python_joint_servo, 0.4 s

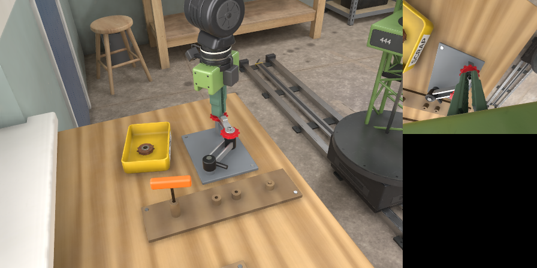R joints 6 45 93 0 42 68, 916 -84 60, -1 0 -100, -96 -28 1, 9. Torso joints 520. Camera 1354 425 517, -48 -64 -60, -77 64 -7
arm.servo_j([0.098, 0.787, 1.626, -0.003, 0.736, 1.192])
arm.gripper.move(0.009)
torso.move(0.520)

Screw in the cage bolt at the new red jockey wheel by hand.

arm.servo_j([0.098, 0.786, 1.626, -0.001, 0.732, 1.841])
arm.gripper.move(0.000)
